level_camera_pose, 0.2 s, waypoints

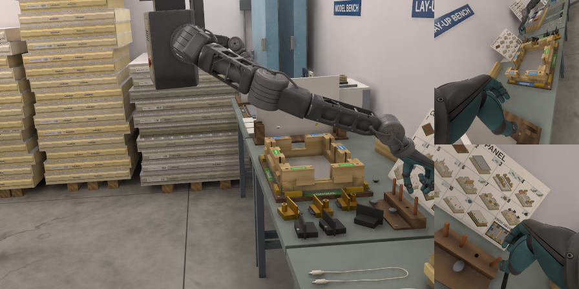R 564 538 1180, 1 100 0, 100 -1 5, 26, tips 15 26 124, 24 67 125, 6 68 126, -10 40 66. L 157 360 2073, 0 100 0, -79 0 62, 53, tips 15 -13 124, 23 -80 125, 6 -81 126, -10 -40 66. Base. Camera 657, -2 30 95, 100 6 0
R641634545501600500600499505026t500500500i500500500m500500500r500500500 L539590768500600500421500562053t500500500i500500500m500500500r500500500 B500500500

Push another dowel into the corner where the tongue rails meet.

R641640544500600500600500505027i500499500 L539590768500600500421500562052 B499500500
